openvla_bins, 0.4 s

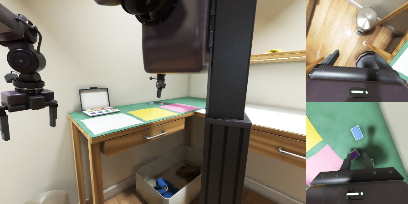R 49 -50 1224, -13 98 15, -22 -17 96, 35. L -381 84 442, -16 96 24, 44 -15 89, 110. Base. Camera 1031, 0 -99 -17

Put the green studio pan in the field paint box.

161 128 170 127 107 122 82 128 128 128 128 128 128 255 128 128 128
